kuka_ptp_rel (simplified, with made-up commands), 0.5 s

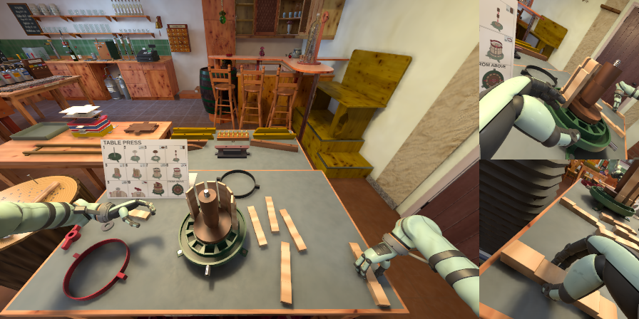R joints 11 54 -6 77 136 -124 -39, 300 -423 14, -35 3 -94, 9 100 0, 25, tips 13 20 104, 20 58 105, 6 58 104. L joints 72 67 -123 62 2 99 90, 427 320 142, -48 -85 -22, -87 49 1, 42, tips 13 -12 104, 20 -66 105, 5 -67 106. Torso joints 248. Base. Head 0 32. Camera 123 0 630, 79 0 -62, 0 -100 0

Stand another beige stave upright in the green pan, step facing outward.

R: PTP_REL {A1 -0.47, A2 1.67, A3 0.33, A4 4.20, A5 1.38, A6 1.20, A7 2.31}
R: GRIP(10.3)
R: SET_thumb({thumb_x -0.3, thumb_y -6.9, thumb_z 3.4})
R: SET_index({index_x -0.6, index_y 2.9, index_z 0.8})
R: SET_middle({middle_x -0.1, middle_y 2.4, middle_z 0.5})
L: PTP_REL {A1 -0.04, A2 0.04, A3 0.01, A4 0.01, A5 -0.03, A6 0.05, A7 -0.07}
L: GRIP(42.7)
